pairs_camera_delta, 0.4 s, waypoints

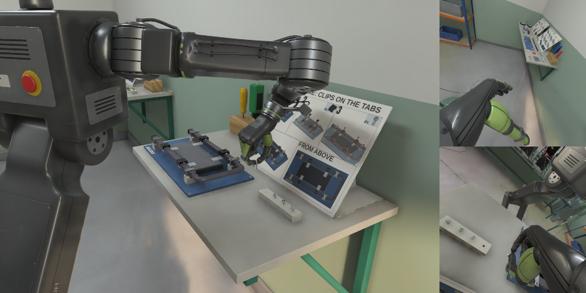R 100 52 912, 1 93 38, -87 19 -45, 0, tips 18 36 106, 19 55 108, 6 44 64, -10 41 58, -22 41 52. L -706 -347 1127, 68 46 57, 64 2 -77, 96, tips 15 12 123, 21 -106 124, 4 -106 125, -13 -107 122, -28 -104 102. Base. Camera 467, 0 -93 -37

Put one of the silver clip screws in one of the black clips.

R: position x=-65 y=-57 z=+115 rotation rx=-0.6 ry=+0.2 rz=+0.7 grip=+1 thumb thumb_x=+1 thumb_y=+4 thumb_z=-2 index index_x=+1 index_y=-3 index_z=-2 middle middle_x=+0 middle_y=+0 middle_z=+0 ring ring_x=+0 ring_y=+0 ring_z=+0 little little_x=+1 little_y=-1 little_z=+0 | L: position x=+0 y=+0 z=+2 | base forward=+0 left=+0 turn_left=+0.0
